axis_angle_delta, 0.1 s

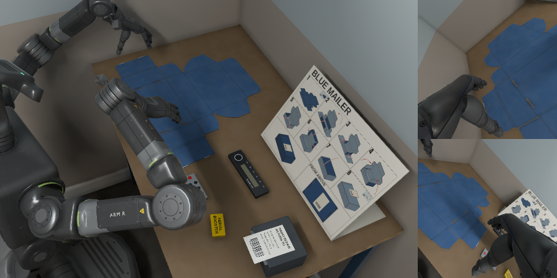R 413 -141 1055, 0 0 -100, 100 0 0, 96, tips 15 -12 123, 21 106 124, 4 106 125, -13 107 122, -28 104 102. L 604 265 984, -12 3 -99, -97 23 12, 96, tips 15 12 123, 21 -106 124, 4 -106 125, -13 -107 122, -28 -104 102. Base. Camera 35 -812 1941, 41 47 -78, 76 -65 0

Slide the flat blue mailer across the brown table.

right position: 0.0 0.1 0.0; rotation: 0.93 -0.36 0.00 0.1; thumb: 0.0 0.0 0.0
left position: 0.0 0.1 0.0; rotation: 0.98 -0.20 0.04 0.1
base: -0.1 0.4 0.3
